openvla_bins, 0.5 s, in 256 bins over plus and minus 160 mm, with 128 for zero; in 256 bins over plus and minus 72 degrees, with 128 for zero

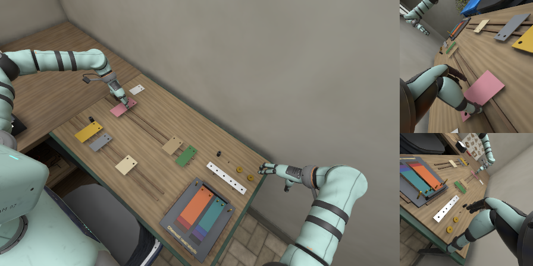R 248 160 611, -11 51 85, -79 -57 24, 81, tips 13 -10 103, 18 89 104, 3 90 105. L -369 -141 858, -11 52 85, -79 -57 25, 44, tips 12 -1 104, 12 -78 106, 6 -36 62. Base. Camera 1599, 11 -51 -85

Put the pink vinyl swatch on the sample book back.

128 128 128 128 128 128 255 128 128 128 128 128 128 128 128 128 126 137 143 128 128 128 138 128 128 128 128 128 128 128 128 128 128 128 128
